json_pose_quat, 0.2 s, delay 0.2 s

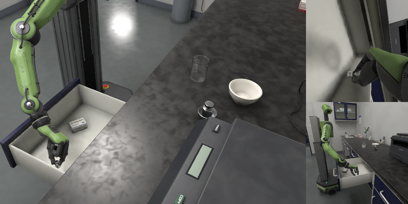R 318 -712 78, 24 -57 -78, 96 24 12, 2, tips 15 34 124, 16 59 125, 7 44 64, -10 42 57. Camera 867 -1163 981, -29 69 -67, 90 44 7
{"arm": {"position": [0.318, -0.712, 0.078], "rotation": [0.291, 0.598, 0.731, -0.153], "gripper": 0.002, "thumb": [0.015, 0.034, 0.124], "index": [0.016, 0.059, 0.125], "middle": [0.007, 0.044, 0.064], "ring": [-0.010, 0.042, 0.057]}}

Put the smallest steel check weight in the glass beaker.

{"arm": {"position": [0.326, -0.701, 0.089], "rotation": [0.255, 0.625, 0.717, -0.173], "gripper": 0.000, "thumb": [0.016, 0.042, 0.122], "index": [0.017, 0.051, 0.123], "middle": [0.006, 0.044, 0.064], "ring": [-0.010, 0.041, 0.057]}}
